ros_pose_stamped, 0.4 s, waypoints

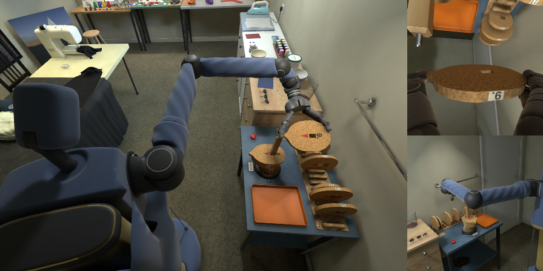R 185 -877 369, -87 3 -48, -10 -99 11, 152, tips 0 -107 166, 15 108 167, -15 100 171. Base. Camera -281 -339 1060, 63 -9 -77, -20 -98 -5
pose: {position: {x: 0.1850, y: -0.8774, z: 0.3686}, orientation: {x: 0.858, y: -0.071, z: -0.507, w: 0.022}}
gripper: {position: 0.1523}
thumb: {thumb_x: 0.0000, thumb_y: -0.1070, thumb_z: 0.1662}
index: {index_x: 0.0152, index_y: 0.1078, index_z: 0.1671}
middle: {middle_x: -0.0152, middle_y: 0.0997, middle_z: 0.1707}
base: {forward: 0.0000, left: 0.0000, turn_left: 0.000}

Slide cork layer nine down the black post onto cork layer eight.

pose: {position: {x: 0.2459, y: -0.7935, z: 0.3658}, orientation: {x: 0.737, y: -0.036, z: -0.675, w: -0.017}}
thumb: {thumb_x: 0.0000, thumb_y: -0.0902, thumb_z: 0.1743}
index: {index_x: 0.0152, index_y: 0.0827, index_z: 0.1780}
middle: {middle_x: -0.0152, middle_y: 0.0978, middle_z: 0.1718}
base: {forward: 0.0000, left: -0.0001, turn_left: 0.000}
